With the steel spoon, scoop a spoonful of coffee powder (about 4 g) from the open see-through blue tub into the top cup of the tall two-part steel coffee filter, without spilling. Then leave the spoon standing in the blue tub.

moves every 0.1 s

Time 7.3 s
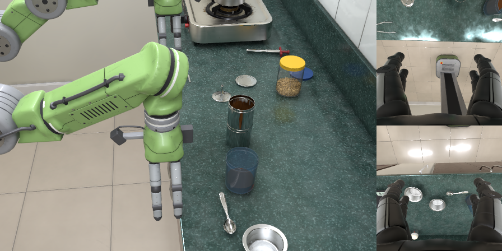C539 R488656397500600500490500599126t518426647i518574647m482574647r482426647e415619400 L487641510500600500511500401126t518574647i518426647m482426647r482574647e414606505

R498499500 L498499500
R498502500 L498502500
R499509500e503510500 L498509500e503510500
R499517500e503518500 L498517500e502519500
R499523500e502523500 L499523501e502524500
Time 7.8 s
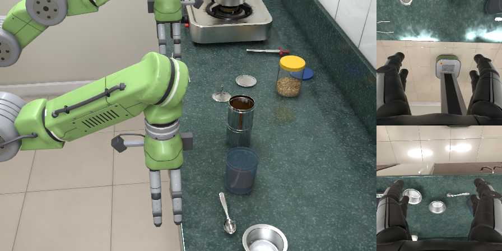C539 R488662397500600500490500599126t518426647i518574647m482574647r482426647e415624400 L487647510500600500511500401126t518574647i518426647m482426647r482574647e414611505

R499524500e502525500 L499524501e502525501
R498523501e502525500 L498523500e502524500
R498520501e502522500 L498521500e502522500
R498516500e502518500 L498517500e503518500
R498509500e503511499 L498509500e503512501
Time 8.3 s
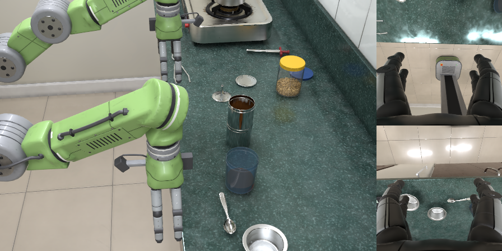C539 R488673397500600500490500599126t518426647i518574647m482574647r482426647e415636400 L487659510500600500511500401126t518574647i518426647m482426647r482574647e414623505

Le503504500
Re503501500 Le503501501
hold
hold
R499499500
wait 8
R499499501 L499500499500500499500t500499500i500501500m500501500r500499500
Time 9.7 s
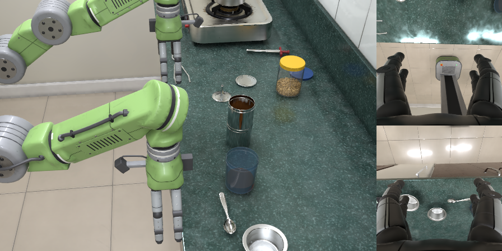C539 R488673397500600500490500599126t518426647i518574647m482574647r482426647e415637400 L487659510500600500511500401126t518574647i518426647m482426647r482574647e415624505

R503498503500500499500t500506500i500494500m500494500r500506500 L501503494501500495500t500495500i500505500m500505500r500495500
R508498507500500497500t500512500i500489500m500489500r500511500 L503507487502500491500i500505500m500505500r500495500
R511498510501500496500t500511500i500489500m500489500r500511500 L506510481502499487500t500496500i500505500m500505500r500495500
R514497511501499496500t500509499i500490499m500490499r500510499e507503502 L508511477502499484500t500497500i500504500m500504500r500496500e490538487
R516496513501499495500t500506500i500489500m500489500r500511500 L508514475502499483500t500497500
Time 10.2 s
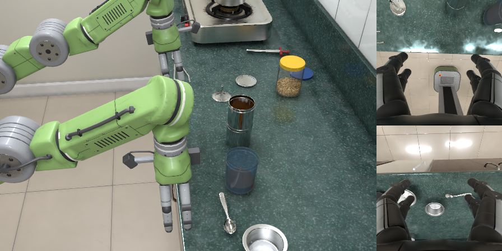C539 R494673401505600501489500599105t518439647i518560647m482560647r482440647e418638402 L490663503519598503512501401119t518568647i518433647m482433647r482567647e411639501

R517496515500500495500t500505500i500489500m500489500r500511500 L510515473503499481500t500494501i500511502m500511502r500490502
R519495515500500494500t500505500i500488500m500488500r500512500 L510516472503500480500t500500499i500501500m500501500r500500499
R521496516501499493500t500507500i500489498m500489498r500511498 L511517471503500480500t500496501i500507501m500507501r500493501
R522496517501499493500t500508500i500489493m500489493r500511493 L511517471503499480500t500502500i500495499m500495499r500504499
R522496518501499493500t500508500i500488487m500488487r500512487 L511517471502499481500t500501500
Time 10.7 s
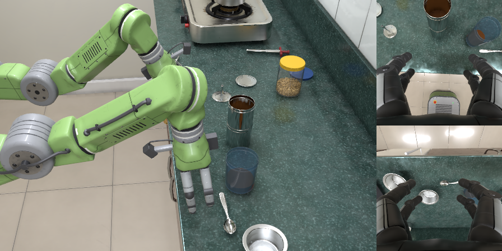C539 R506671409514599501488500599076t518450647i518542644m482542644r482458644e425639405 L498672487552585509513502401108t518564647i518439648m482439648r482561648e403664492

R522495518501500493500t500509497i500488486m500488486r500512486 L510517472502499482500i500495499m500495499
R522495518501500493500t500509493i500489491m500489491r500511491 L510518474503499482500
R523495518501499492500t500509490i500490496m500490496r500510496 L511520473503500482500
R522496518501499492500t500511487i500494499m500494499r500506499 L511522472502500483500e480523491
R521496517502500493500t500511491i500495500m500495500r500505500 L512525471502499483500
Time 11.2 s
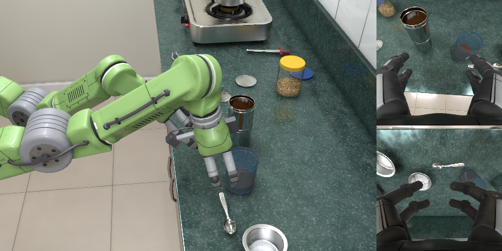C539 R519669418525597503487500599044t518465636i518525631m482525631r482475631e432639410 L505682472576564512515501401115t518565647i518435647m482435647r482565647e393680485

R520496516502499493500t500508495i500496500m500496500r500504500 L512526471503499482500
R519496515501499493500t500506499 L512526472503500483500
R518496514501500494500t500505500 L512525472503500484500
R516496513501500495500t500506500 L511523475502500485500
R514497512500499495500t500504499i500497499m500497499r500503499 L510521478502500486500
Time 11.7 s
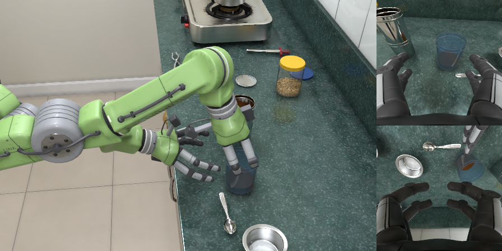C539 R530667426535594505487500599028t518477631i518521631m482521631r482479631e437636413 L512695456591538516517500401115t518565647i518435647m482435647r482565647e387689480

R511497510500499496500t500501500i500499500m500499500r500501500 L508517482502500489500
R507497507501500497500t500501500 L506513486502500491500
R503498504i500501500m500501500r500499500 L503506493
R500499502500500498500
L499499501
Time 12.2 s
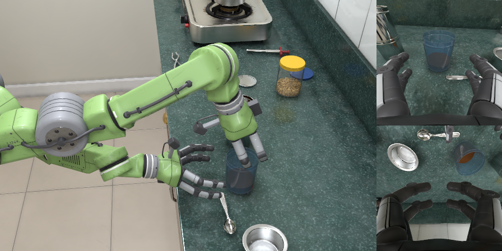C539 R535666429539592506486500599025t518479631i518521631m482521631r482479630e438634415 L515700450595526516517500401115t518565647i518435647m482435647r482565647e388690477

hold
hold
hold
R497499500
L498498501
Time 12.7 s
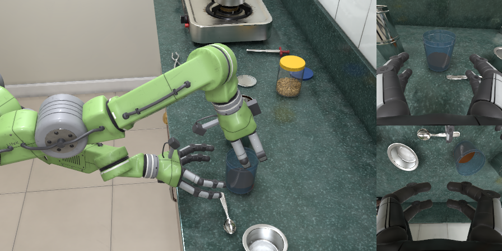C539 R535666429539592506486500599026t518479631i518521630m482521630r482479630e438635415 L515701450595526516517500401115t518565647i518435647m482435647r482565647e388690478

R497498500
hold
hold
hold
L507501502t500494500i500504500m500504500r500496500
L515504502500501500500
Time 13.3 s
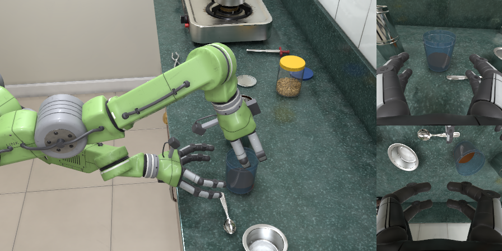C539 R534666429539592506486500599026t518479631i518521630m482521630r482479630e438635415 L516701450595526517517500401112t518564647i518436647m482436647r482564647e389690477

L519505502i500504500m500504500r500496500
L520504503i500504500m500504500r500496500
L521503505t500499500i500504500m500504500r500496500
L521503505t500499500i500504500m500504500r500496500
L519502505t500498500i500504500m500504500r500496500
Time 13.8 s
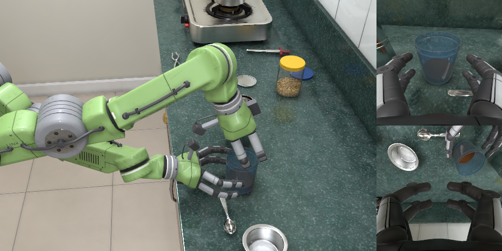C539 R534666429539592506486500599026t518479631i518521630m482521630r482479630e438635415 L528703451595526516516500401101t518559647i518442647m482442647r482558647e399684476

L514501504t500497500i500504500m500504500r500495500
L507500502t500497500i500504500m500504500r500495500
Lt500497500i500504500m500504500r500495500
Lt500497500i500504500m500504500r500495500
Lt500497500i500504500m500504500r500495500
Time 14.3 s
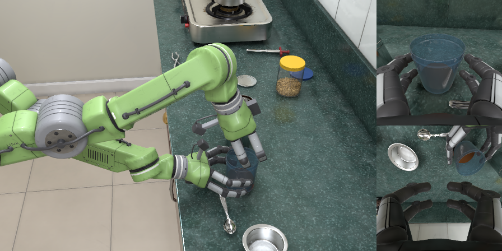C539 R534666429539592506486500599026t518479631i518521630m482521630r482479630e438635415 L533704452595526516516500401090t518554647i518448647m482448647r482551647e403681475

Lt500496500i500504500m500504500r500495500
Lt500496500i500505500m500505500r500495500
Lt500496500m500505500r500495500
Lt500497500i500505500m500505500r500495500
Lt500497500i500505500m500505500r500495500
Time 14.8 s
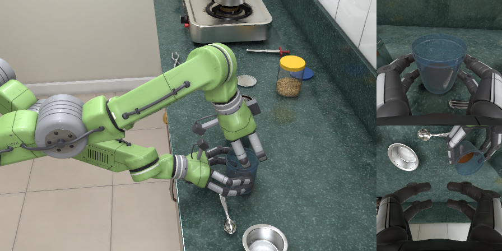C539 R534666429539592506486500599026t518479631i518521630m482521630r482479630e438635415 L533704452595526516516500401080t518549647i518453647m482454647r482544647e403681475

Lt500496500i500499500m500505500r500500499
Lt500496500i500499500m500499500r500501500
Lt500496500m500499500r500499500
Lt500497500i500506500m500506500r500493500
L499495501t500491499i500517499m500519498r500483499
L498490501t500484498i500527496m500528495r500474496
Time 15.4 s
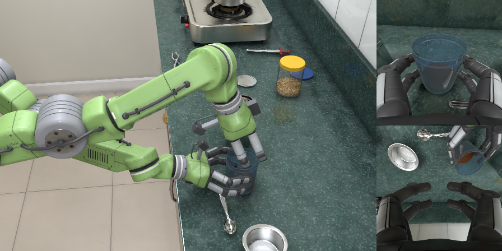C539 R534666429539592506486500599026t518479631i518521630m482521630r482479630e438635415 L533704452595526516516500401074t518544647i518455647m482457647r482543647e402681475

L496487502500500499500t500483498i500527496m500529495r500473495
L491487503502500499500t500483498m500527495r500473495
L479486507506499499500
L467485512509498499500
L459486517513498499500
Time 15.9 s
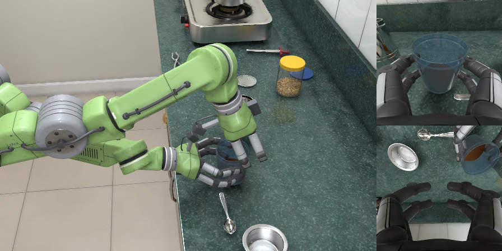C539 R535666429539592506486500599026t518479631i518521630m482521630r482479630e438635415 L524697455595524518517508402072t518544647i518456646m482458647r482543646e395686478

R497500501 L456487519515498499500
R498505502 L461490519516498498500
R498511502 L469492519517498498500
R499516502 L475494519519498498500
R499519502500500500500 L477494519520498497500
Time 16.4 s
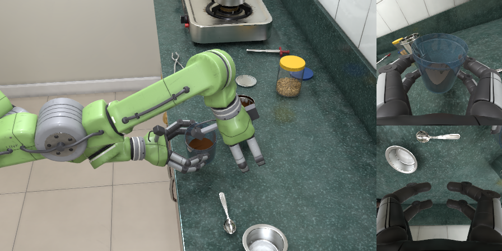C539 R534671430539592506486500599026t518479631i518521630m482521630r482479630e437638415 L506692466595514526520537409072t518544647i518456646m482458647r482543646e378695485

R498521503 L478495520522498497500
R497522503 L478495521523498497500
R498522503 L480495521524498497500
R498522503 L482496520523498497500
R498522503 L484497518521499497500
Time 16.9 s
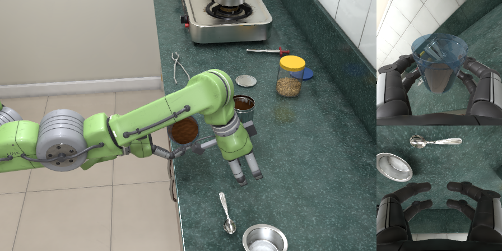C539 R534683431539592506486500599026t518479631i518521630m482521630r482479630e436645415 L495689477595497531525570433072t518544647i518456646m482458647r482543646e367699491

R498522502 L485498517519499498500
R498522501 L487497514516499498500
R498523501 L490497510512499498500
R499523501 L494498506507499498500
R499523501
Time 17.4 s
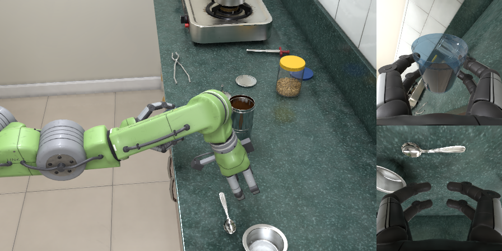C539 R534696432539592505486500599026t518479631i518521630m482521630r482479630e435652416 L489688483594486530528584453072t518544647i518456646m482458647r482543646e360702495

R498522501
R498520501
R498516501
R498512501
R498505500
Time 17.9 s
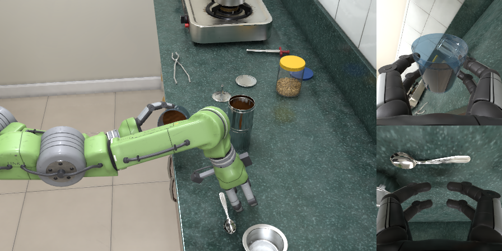C539 R534706433539592506486500599026t518479631i518521630m482521630r482479630e434656416 L490688483594485531528584453072t518544647i518456646m482458647r482543646e360702495

hold
hold
R499499500
hold
L499499499
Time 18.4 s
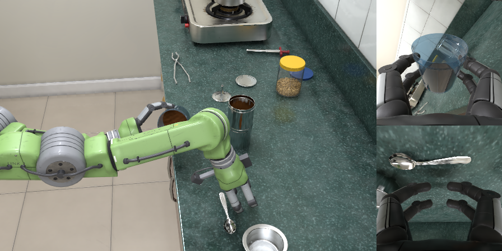C539 R534707433539592506486500599026t518479631i518521630m482521630r482479630e434656416 L490688483594485531528584453072t518544647i518456646m482458647r482543646e360702495

R498499500
hold
hold
R499506500
R499514501
R499517502
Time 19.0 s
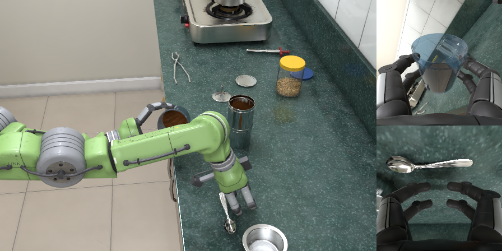C539 R534710433539592506486500599026t518479631i518521630m482521630r482479630e434657416 L490688483594485531528584453072t518544647i518456646m482458647r482543646e360702495

R498514501 L499499501
R492508499
R483502498
R474499496
R467499495
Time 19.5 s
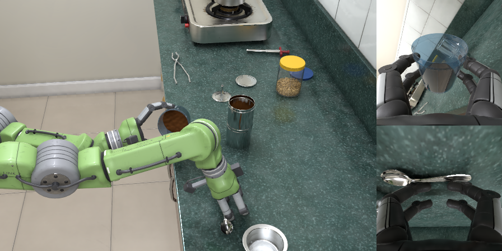C539 R528714432539592506486500599025t518479631i518521630m482521630r482479630e428666415 L490688483594485531528584453072t518544647i518456646m482458647r482543646e360702495

R470500495
R478498497
R490491499500501501500
R499485500500503501500
R501483501500505501500
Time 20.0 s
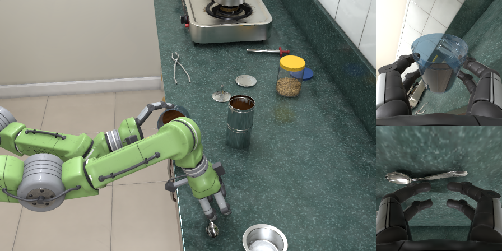C539 R519711431539592505488500599025t518479631i518521630m482521630r482479630e421673414 L490688483594485531528584453072t518544647i518456646m482458647r482543646e360702495

R499485502500509502500
R496487503500516504500
R494489505500523507500
R492492505501530509500
R491493506502534510500
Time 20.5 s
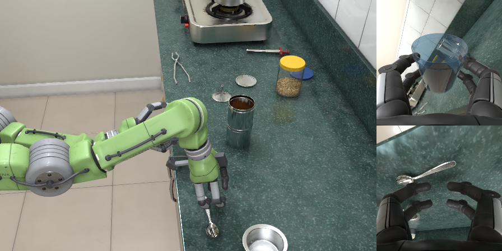C539 R517705432530595494523499597025t518479631i518521630m482521630r482479630e426665419 L489688483594485531528584453072t518544647i518456646m482458647r482543646e360702495

R491495506503534510500
R491496505504534509500
R491499504505533507500
R492502504506533506500
R492504504507533505500
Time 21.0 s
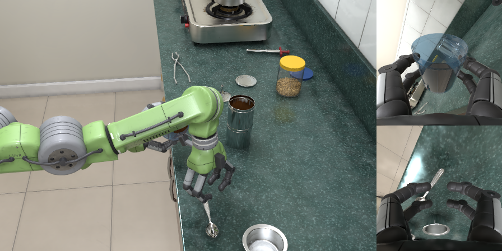C539 R513705435508599490577500564025t518479631i518521630m482521630r482479630e433653422 L490688483594485531528584453072t518544647i518456646m482458647r482543646e360702495

R492505504507533504500
R492507503507530503500
R493506502506526502500
R494504501504518501500
R496501501502510500500
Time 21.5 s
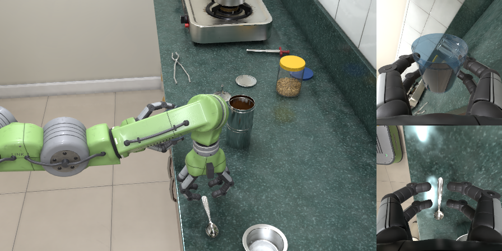C539 R510708437500600499598500518025t518479631i518521630m482521630r482479630e434654420 L490688483594485531528584453072t518544647i518456646m482458647r482543646e360702495

R498500501501504500500
hold
hold
hold
R499503497
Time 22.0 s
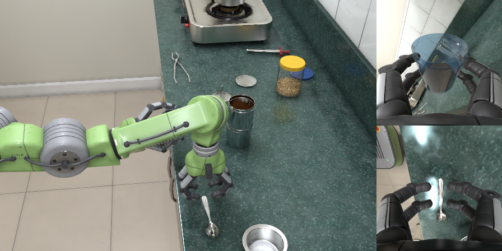C539 R510708438500600500599500514025t518479631i518521630m482521630r482479630e434654420 L490688483594485531528584453072t518544647i518456646m482458647r482543646e360702495

R500507495
R501510495500501500500
R501510496
R500509498
R499508499
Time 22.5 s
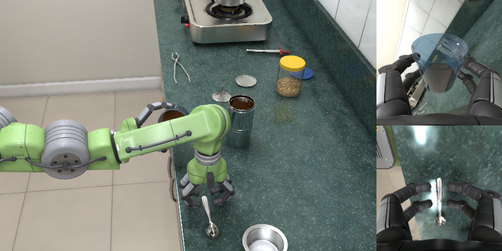C539 R511714436500600500599500513025t518479631i518521630m482521630r482479630e435654419 L490688483594485531528584453072t518544647i518456646m482458647r482543646e360702495

R498507500
R498506500
R498505500
R498503499
R498501499
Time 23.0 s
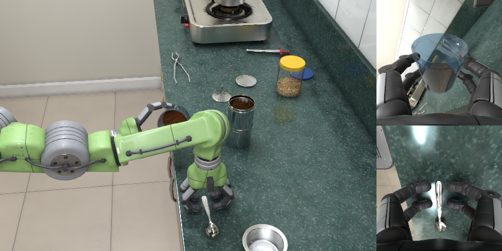C539 R511717436500600500599500513025t518480631i518521630m482521630r482479630e435655419 L489688483594485531528584453072t518544647i518456646m482458647r482543646e360702495

Rt500499500
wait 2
R498501500t500505500i500496500m500495500r500505500
hold
Ri500496500
R498500499t500502501i500496501m500496501r500504501
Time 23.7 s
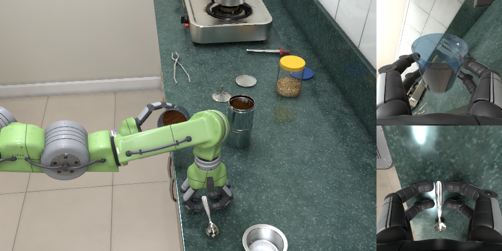C539 R511717436500600500599500513017t518484630i518517630m482516630r482483630e435655419 L489688483594485531528584453072t518544647i518456646m482458647r482543646e360702495

Rt500502501i500496501m500496501r500504501
Rt500502500i500495500m500495500r500505500
Rt500503500i500495500m500495500r500505500
Rt500504500i500495500m500495500r500505500
Rt500504500i500495500m500501500r500499500
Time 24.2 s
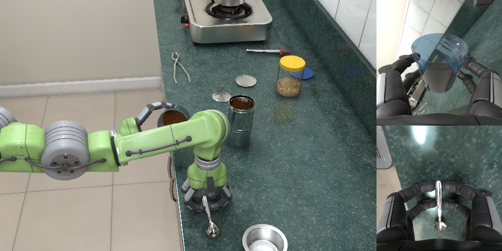C539 R511717436500600500599500513008t518488631i518512631m482511631r482488631e435655419 L489688483594485531528584453072t518544647i518456646m482458647r482543646e360702495

Rt500499499i500499499m500499499r500501499
Rt500501498i500496497m500495497r500505497
Rt500503498i500494497m500493497r500507497
hold
Rm500495498
Rt500503498r500505498
Ri500494497
hold
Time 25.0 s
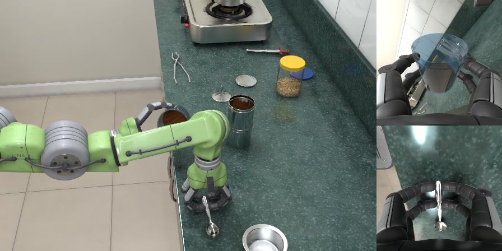C539 R511717436500600500599500513008t518487630i518511631m482511630r482489630e435655419 L490688483594485531528584453072t518544647i518456646m482458647r482543646e360702495

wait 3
R498498500
R498495500
R498490500
R497487500
R496484500500497500500
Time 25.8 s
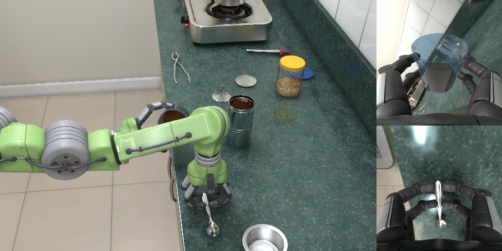C539 R511714436500600500599500513008t518487630i518511631m482510630r482489630e435655419 L490688483594485531528584453072t518544647i518456646m482458647r482543646e360702495

R495481499500494500500
R494476499500490500500
R492475499500486500500
R491475499500483500500
R492476498500481501500
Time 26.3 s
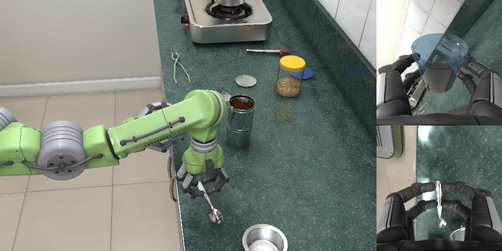C539 R508702435501600500594499534008t518487630i518511631m482510630r482489630e433655419 L490688483594485531528584453072t518544647i518456646m482458647r482543646e360702495

R492477495500478501500i500494496m500497499
R493478493500474501500
R493479491500470501500
R493478489500467501500
R493479488500465501500
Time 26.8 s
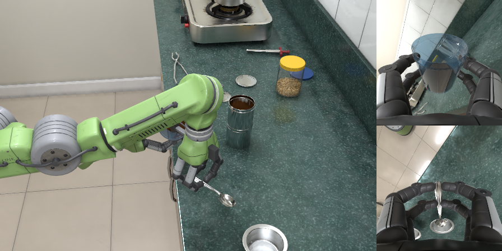C539 R505690431500600501565499576008t518487630i518511630m482510631r482490630e432648417 L490688483594485531528584453072t518544647i518456646m482458647r482543646e360702495

R493480488500463502500
R493482489500462502500
R492483490500462502500
R492486492500463502500 L499499498
R492489494500465502500 L499499495
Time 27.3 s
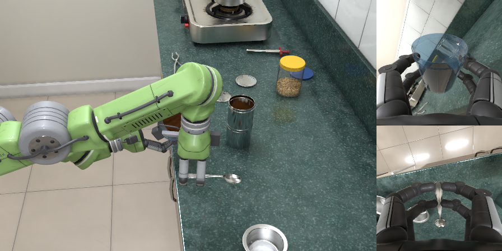C539 R501681426497600500500500600008t518487630i518511630m482510631r482490630e429638414 L490688483594485531528584453072t518544647i518456646m482458647r482543646e360702495

R491491496499466502500e497489500 L500500493
R490493498499467502500e497494502 L500500492
R489495501498467503500e497497504 L500499492
R488495502498466503500e497499506 L500499491
R487495503497465503500e496499506 L500499490
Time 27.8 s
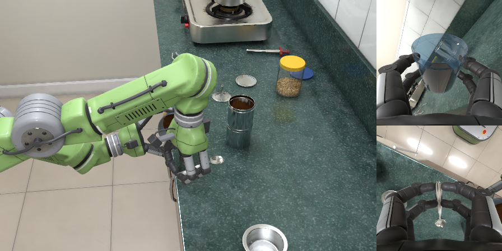C539 R497678425494600495441500580008t518487630i518511630m482510631r482490630e427635415 L490688479594485531528584453072t518544647i518456646m482458647r482543646e362701494

R487496503496465504500e495498507 L500499489
R487496504496467503500e493498508 L500499490e505501496
R487497504496468502500e490501507 L500499490e505502496
R488497503496471502500e490502506 L500499491e505500496
R489497503496475502500e491503506 L500498492e504499496
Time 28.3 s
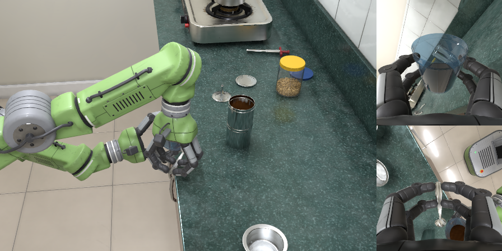C539 R491676426496599484405501531008t518487630i518511630m482510631r482490630e421635418 L491688473594485531528584453072t518544647i518456646m482458647r482543646e364701491

R491498503496479501500e491504505 L500499493
R493498502497483501500 L500499495
R495498501499491501500 L499499498
hold
hold
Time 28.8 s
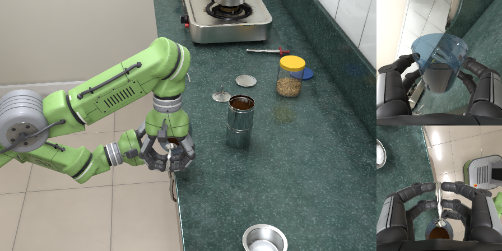C539 R488676427499598480400500507008t518487630i518511630m482510631r482490630e417636420 L491688471594485531528584453072t518544647i518456646m482458647r482543646e365701490

hold
R500500508497500500500
R501502516495500500500e506502514
R501505523494500500500e507504518
R500508525494500500500e507505520 Le501501500
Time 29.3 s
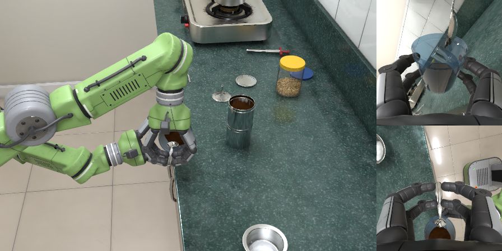C539 R489677434498596472400500507008t518487630i518511630m482510631r482490630e419636424 L491688471594485531528584453072t518544647i518456646m482458647r482543646e365702490

R500509525493500500500
R500510523494500500500
R500509520495500499500
R499508517497500499500
R499507515498499500500
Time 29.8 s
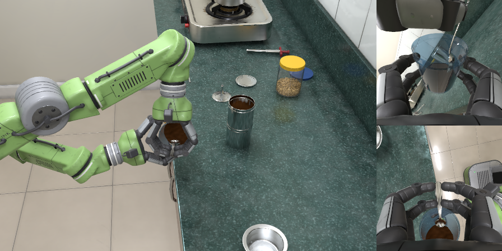C539 R490683445497593463400500507008t518487630i518511630m482510631r482490630e423638434 L491688471594485531528584453072t518544647i518456646m482458647r482543646e365702491

R499507514498499500500
R499506512
R499504510
R499502506
R499500503
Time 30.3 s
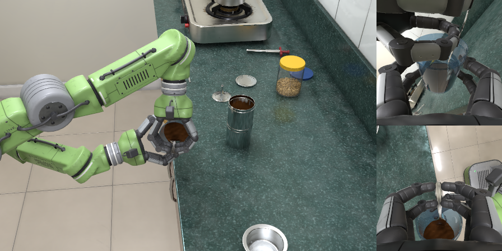C539 R490686451497592461400500507008t518487630i518511630m482510631r482490630e424639438 L491688471594485531528584453072t518544647i518456646m482458647r482543646e365702491

R499498502502500499500
R499496502504500499500
R498495501506500500500
R498494502506500500500 Lt500480497i500529495m500529494r500470494
R499494502506500499500
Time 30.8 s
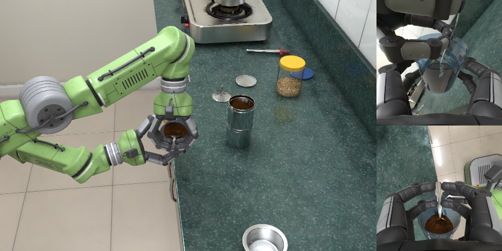C539 R490684453498595469400500507008t518487630i518511630m482510631r482490630e424639437 L491688471594485531528584453071t518543646i518456646m482458647r482543646e365702491

R499494503505500500500
R498494503505500500500
R498495502506500500500
R499499499507500500500
R499501496507501499500r500503499
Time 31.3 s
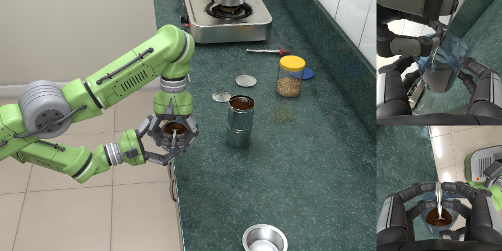C539 R490682454499598480400500507008t518487630i518511630m482510631r482490631e423640434 L491688471594485531528584453071t518543646i518456646m482458646r482543646e365702491

R498502493508501500500e498507488
R498502490508500500500e497506485
R498501486508500499500e496507484
R497500485508500500500
R498499484508500500500
